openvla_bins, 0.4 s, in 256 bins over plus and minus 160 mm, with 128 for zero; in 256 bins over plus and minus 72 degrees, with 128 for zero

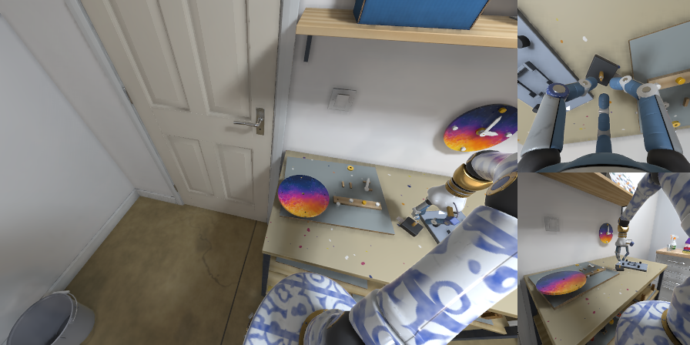R 564 150 670, -1 67 74, -54 -63 56, 22, tips 0 -20 147, 16 9 146, -16 10 147. Base. Camera 685, 0 -67 -74

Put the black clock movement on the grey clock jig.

130 131 131 128 128 128 44 128 128 128 128 128 128 128 127 128 128 128 128
